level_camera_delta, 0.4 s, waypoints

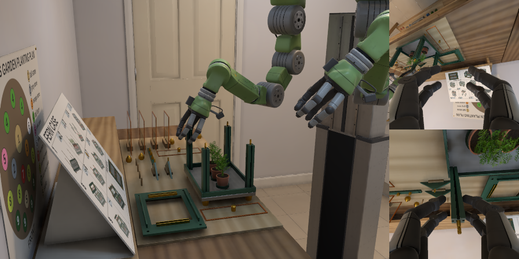R -37 387 1280, -48 87 -15, 22 -4 -97, 30, tips 19 -22 146, 18 23 146, -18 23 147, -18 -22 147. L 264 215 889, -63 76 12, -19 0 -98, 52, tips 18 34 147, 18 -33 146, -18 -33 146, -18 34 146. Base. Camera 550, 0 27 96, 100 1 0

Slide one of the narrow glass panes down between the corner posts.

R499436506499501499501t500500500i500501500m500500500r500500500 L500500500500500500501t500499499i500500500m500500500r500500500 B500500500
